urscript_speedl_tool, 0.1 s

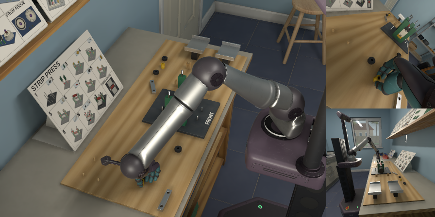R -73 1206 996, 0 100 0, 28 0 96, 13, tips 15 33 124, 21 62 125, 4 60 125, -12 57 122, -28 59 110. Base. Camera 1237, 0 66 75, 100 0 0

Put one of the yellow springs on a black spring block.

speedl(in_tool([-0.006, 0.012, -0.089, 0.00, 0.00, 0.00]), a=5)
rq_move(226)
set_thumb([0.000, 0.000, 0.000])
set_index([0.000, 0.000, 0.000])
set_middle([0.000, 0.000, 0.000])
set_ring([0.000, 0.000, 0.000])
set_little([0.000, 0.000, 0.000])
set_base([0.000, 0.000, 0.00])
